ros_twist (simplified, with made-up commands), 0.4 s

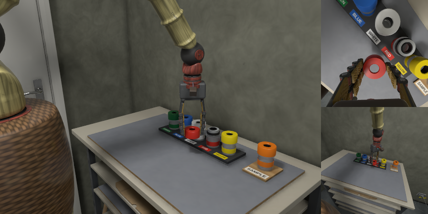R 640 -101 970, 0 0 -100, 76 -65 0, 57. Base. Camera -14 -751 1360, 58 75 -31, 78 -62 -3

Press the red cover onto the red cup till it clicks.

twist: {linear: {x: 0.166, y: -0.041, z: 0.073}, angular: {x: 0.00, y: 0.00, z: 0.00}}
gripper: {position: 0.048}
cmd_vel: {linear: {x: 0.000, y: 0.000}, angular: {z: 0.000}}
